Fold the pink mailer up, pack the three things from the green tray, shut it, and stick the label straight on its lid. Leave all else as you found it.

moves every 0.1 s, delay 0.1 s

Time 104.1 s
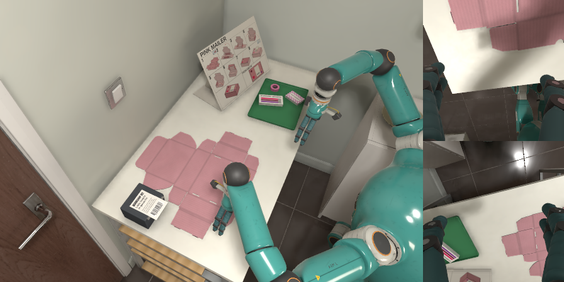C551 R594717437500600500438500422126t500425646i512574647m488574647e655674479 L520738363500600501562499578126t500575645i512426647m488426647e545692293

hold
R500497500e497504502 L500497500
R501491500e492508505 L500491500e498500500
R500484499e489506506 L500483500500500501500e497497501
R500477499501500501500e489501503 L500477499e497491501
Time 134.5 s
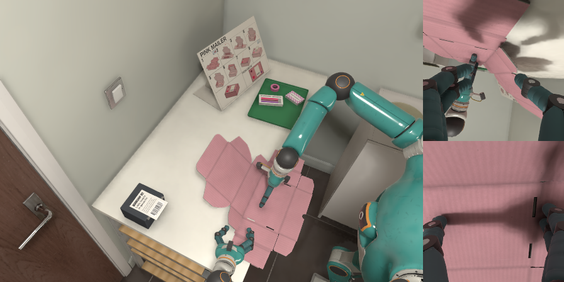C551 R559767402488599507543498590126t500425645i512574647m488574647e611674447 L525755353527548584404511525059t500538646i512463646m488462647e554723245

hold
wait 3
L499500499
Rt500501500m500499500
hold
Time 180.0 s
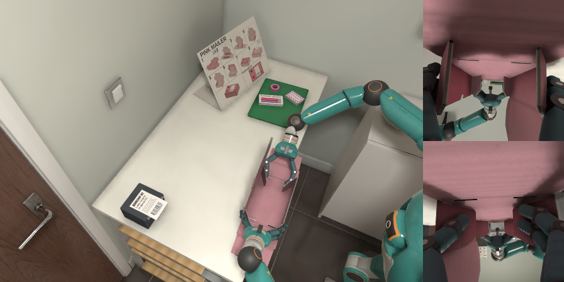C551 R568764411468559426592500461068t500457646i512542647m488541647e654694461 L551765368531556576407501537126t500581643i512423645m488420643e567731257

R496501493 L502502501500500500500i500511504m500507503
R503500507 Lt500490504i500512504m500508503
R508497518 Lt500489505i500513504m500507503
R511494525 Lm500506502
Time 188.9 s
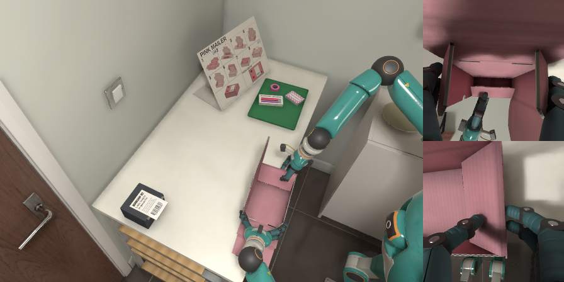C551 R573755412467594503539511592030t500477644i512524646m488524646e643658447 L551766368530556577407500536126t500582642i512426646m488424645e567731257

R484512507513502512500 Lt500470509i500528506m500519506
R482512509511501513500m500499500 Lt500474509i500523506m500515505
R481511510510501514500 Lt500479508i500518504m500510503
R481510510509501514500 Lt500481508i500513504m500507503
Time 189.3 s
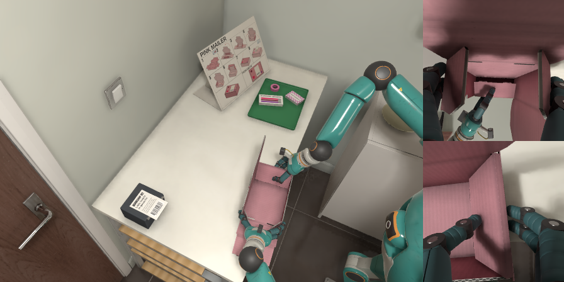C551 R567759415451586518538503592033t500474645i512524646m488525647e638661445 L550765368529556577406501535126t500584641i512429647m488427646e567732257

R483509510508501513500e492519501 Lt500483507i500510503m500505502
R486507509506501511500e493516500 Lt500485507i500508502m500503501
R491505507504501508500 Li500507502m500502501
R496504504 Lt500486507i500507502
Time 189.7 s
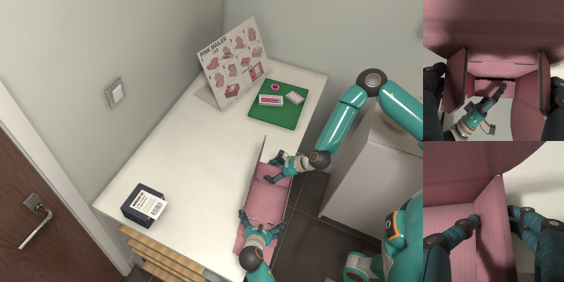C551 R560761417438575525539501592034t500473645i512524646m488525647e634669445 L551766369530556577406501535126t500584641i512429647m488426646e567732257

R498501502501500501500i500502500m500501500 Lt500486506i500506502m500501500
Lt500487506
hold
Rm500501500 Lt500488505
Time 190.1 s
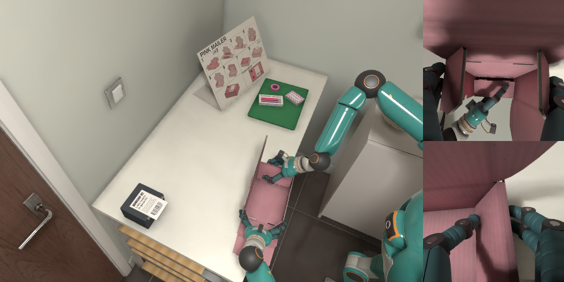C551 R559762418436572527539500592035t500473645i512526646m488525647e634670445 L551766369530556577407501536126t500583641i512427647m488424645e567732257

R500502502i500496500m500495500
R500503503
R500504504501500500500i500496500
R499504504i500496500m500501500 Lt500487506m500504502
R499505505501501501500i500496500m500501500 Li500508502
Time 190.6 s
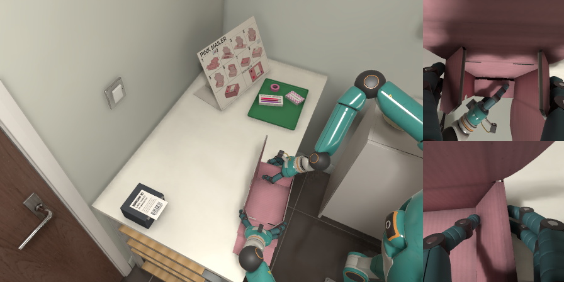C551 R559762419436572527538500592032t500473645i512523646m488522647e634671446 L551766369530556577407501536126t500583641i512427647m488424645e567732257

R499506505502501501500i500496500 Lm500505502
R499506505i500496500
R499505506501500501500t500499500i500496500 Lt500485507i500511503m500508503
R500504505500500501500i500496500 Li500510503m500508503
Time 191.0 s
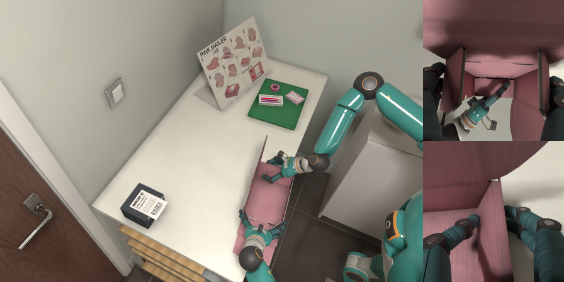C551 R559764420435570528539499592030t500473645i512518646m488523647e634673446 L551766369530556577407501536126t500583641i512428646m488425645e567732257

R500502504498501501500i500496500 Lt500486506i500509503m500507502
R500501503496501502500i500496500 Li500508503m500505502
R500500503495500502500i500496500 Lt500487505m500504501
R500499503495500502500t500499500i500496500 Li500507502m500503501
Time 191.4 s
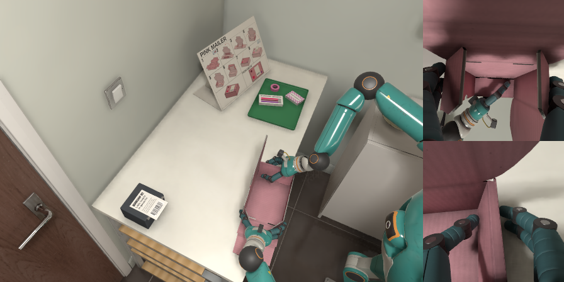C551 R559764421433569526539503592029t500472645i512514646m488523647e635674448 L551766369530556577407501536126t500583642i512428647m488425645e567732257

R500498503494501502500i500495500
R500498502495501502500i500495500
R500499502496500502500i500499500m500499500
R500499502497500502500t500510498i500495497m500492498
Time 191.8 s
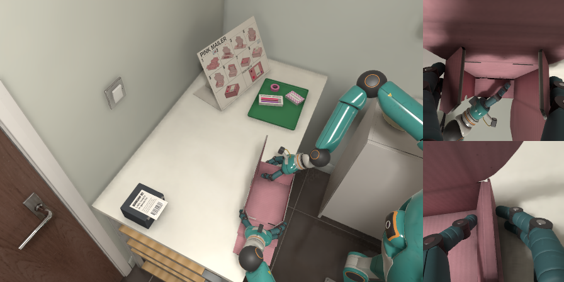C551 R559764422431569521539510592030t500470645i512511647m488523647e639675451 L551766369530556577407501536126t500583641i512427646m488424645e567732257

Rt500522493i500487493m500484494
Rt500532487i500480489m500478491
Rt500525490
Rt500519492i500479491m500486496
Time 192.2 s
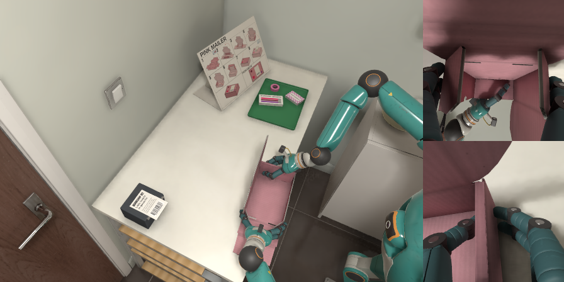C551 R559764422430569519539514591008t500482642i512505644m488510642e641676452 L551766369530556577407501537126t500582641i512427646m488424645e567732257

Rt500514495i500481493m500490497 Lt500485507i500511504m500510504
Rt500517492i500480491m500488495 Lt500479508i500517505m500516505
R499500499t500518492 L500501501t500487506i500511504m500510504
R498500499501500499500t500521490i500479489m500486494 L499501502500503500500t500498501i500501500m500501500
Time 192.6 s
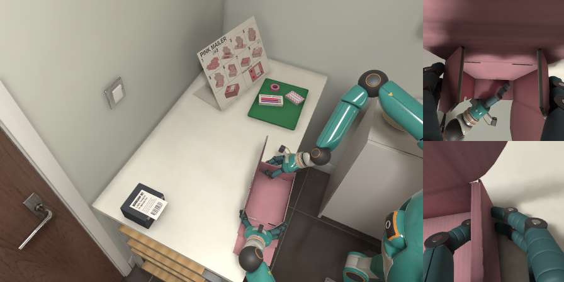C551 R559764422430569520539514591004t500484643i512503644m488507643e641676452 L551766368530556577407501536126t500582642i512427647m488424645e567732257

R498501499502500499500 L496501502500504500500t500501499i500498500m500498499
R497501500503501499500 L493501503500504500500t500502498i500497499m500496498
R498502501504501499500 L492500503500505500500t500502498i500497499
R498502501505501499500e490498492 L492499503500505500500t500501499
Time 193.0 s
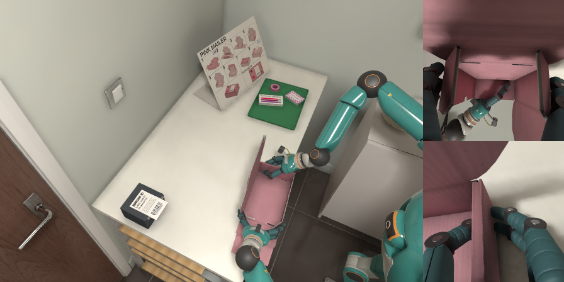C551 R559764423431569522540511591004t500484643i512503645m488506643e639676451 L549766369533556576408501539126t500585640i512425646m488422644e567732259

R498503501506501499500 L493499502m500499499
R499503501508500499500 L495499501500502500500
R500503500510500499500
R500503499511500500500 L499500500t500495503i500497498
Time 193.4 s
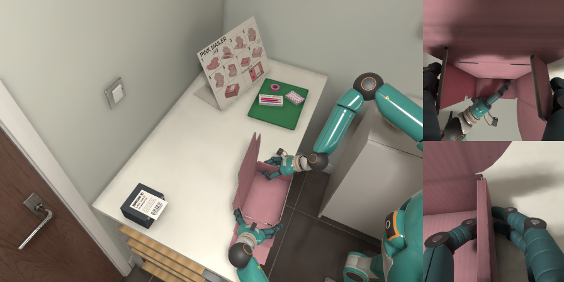C551 R558765423432567529541502591003t500484643i512503645m488505643e635676448 L547766370536556574410501544126t500586639i512424645m488420642e565731263

R500503499511500500500 L498500497t500494503i500502501
R500505500512500500500 L494500492499499501500t500491504i500506502m500503501
R500507501512500500500 L491500487t500492504i500507503m500503502
R500508502511501500500 L488500484499499501500t500492504i500506502m500504502
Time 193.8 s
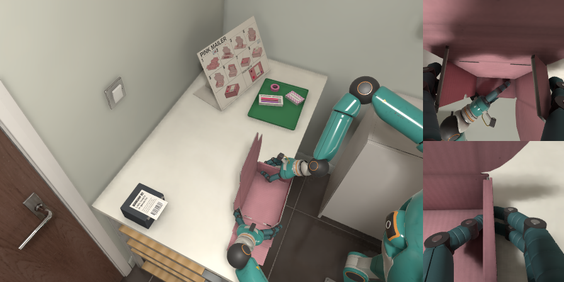C551 R558764423431562538540489591004t500483643i512503645m488503642e630676444 L545766368536557574410500544126t500582641i512424646m488419642e565731262

R500509502509502501500 L487500484499498501500t500501500i500494497m500500501
L489499486t500503499
L493499491
L495500496
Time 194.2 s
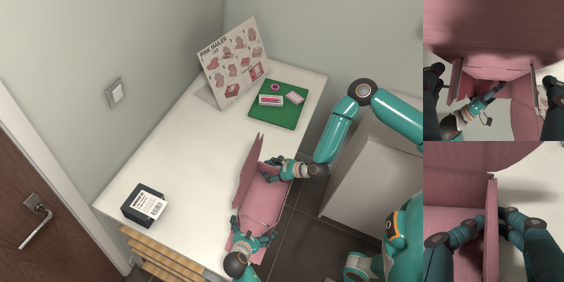C551 R558764423432561541539482590004t500483643i512504646m488502642e628676442 L541765362534558574409500542126t500578644i512427646m488422644e566729258

hold
Li500499500
hold
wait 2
L500499500
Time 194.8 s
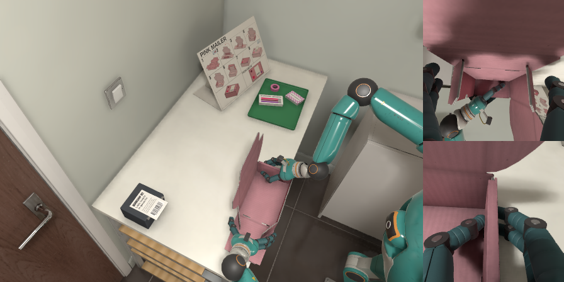C551 R558764423433561541539482590004t500483643i512504646m488502642e628676442 L540765360534559574409500542126t500581642i512421644m488421644e566729258

hold
L499500500
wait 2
Lt500496502i500503501m500503501
Lt500488503i500511503m500511503
L499501500500499500500t500487503i500512503m500512503
